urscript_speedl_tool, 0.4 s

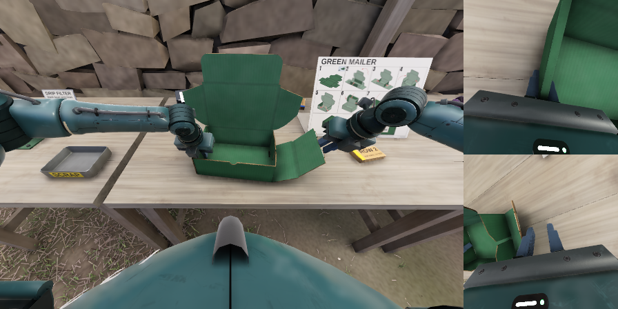R 286 338 359, -19 90 40, 96 26 -13, 26. L -105 403 393, 7 93 36, 99 -2 -14, 9. Base. Head 0 46. Camera 1207, 0 72 70, 100 0 0

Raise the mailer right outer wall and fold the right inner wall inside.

speedl(in_tool([0.045, -0.204, -0.106, -0.50, 0.02, -0.20]), a=5) # right
rq_move(125) # right
speedl(in_tool([0.000, 0.001, 0.000, 0.06, 0.00, 0.02]), a=5) # left
rq_move(254) # left
set_base([0.000, 0.000, 0.000])
set_head([0.00, 0.00])
